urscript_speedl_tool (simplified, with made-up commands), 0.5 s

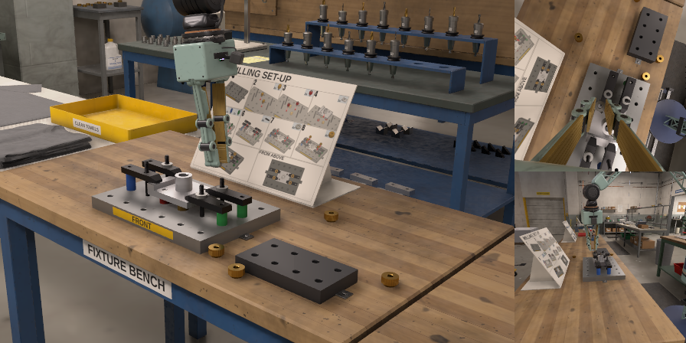R -84 445 1442, 11 99 -13, -52 -5 -85, 24. Camera 1436, 0 32 95, 100 -1 0

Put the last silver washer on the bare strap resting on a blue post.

speedl(in_tool([-0.211, 0.073, -0.041, 0.05, 0.04, 0.21]), a=5)
rq_move(255)
